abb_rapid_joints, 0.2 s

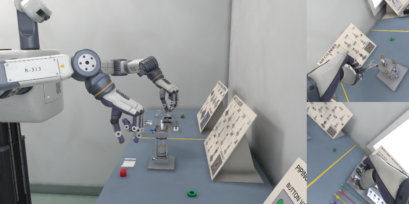R joints 129 83 -122 117 82 -61 26, 500 -370 273, 0 0 -100, 98 17 0, 12, tips 15 28 124, 16 66 126, 7 44 74, -10 40 66, -22 39 60. L joints 84 51 -81 107 65 -62 37, 590 161 232, 4 -2 -100, -91 40 -5, 6, tips 15 -35 125, 24 -56 126, 7 -55 126, -10 -43 56, -22 -42 51. Torso joints 711. Base. Camera 629 -1068 517, -9 98 -20, 100 9 -1
T_ROB_R: MoveAbsJ [129.3,82.9,-121.8,116.8,82.1,-60.7,26.4], vmax, fine, tool0;
T_ROB_R: g_MoveTo 11.9;
T_ROB_R: Set_thumb [15.1,27.8,124.2];
T_ROB_R: Set_index [15.5,65.9,125.6];
T_ROB_R: Set_middle [6.5,43.6,73.8];
T_ROB_R: Set_ring [-10.3,40.3,65.6];
T_ROB_R: Set_little [-21.5,39.0,59.7];
T_ROB_L: MoveAbsJ [84.4,50.7,-81.0,107.4,65.4,-62.4,37.1], vmax, fine, tool0;
T_ROB_L: g_MoveTo 5.9;
T_ROB_L: Set_thumb [14.9,-34.6,124.9];
T_ROB_L: Set_index [24.3,-56.0,125.8];
T_ROB_L: Set_middle [7.2,-55.0,125.5];
T_ROB_L: Set_ring [-10.0,-43.0,56.2];
T_ROB_L: Set_little [-21.8,-41.5,51.2];
Set_torso [711.0];
Set_base [0.0,0.0,0.0];

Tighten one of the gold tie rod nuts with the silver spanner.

T_ROB_R: g_MoveTo 12.0;
T_ROB_R: Set_thumb [15.0,27.7,124.2];
T_ROB_R: Set_index [15.4,65.8,125.5];
T_ROB_R: Set_middle [6.5,43.1,73.3];
T_ROB_R: Set_ring [-10.3,40.3,65.7];
T_ROB_R: Set_little [-21.2,39.0,59.7];
T_ROB_L: MoveAbsJ [84.4,50.8,-81.2,113.9,57.4,-70.4,54.2], vmax, fine, tool0;
T_ROB_L: g_MoveTo 0.0;
T_ROB_L: Set_thumb [16.0,-50.8,119.8];
T_ROB_L: Set_index [22.9,-50.8,124.1];
T_ROB_L: Set_middle [5.6,-45.4,120.9];
T_ROB_L: Set_ring [-10.1,-43.3,56.1];
T_ROB_L: Set_little [-21.1,-40.6,51.9];
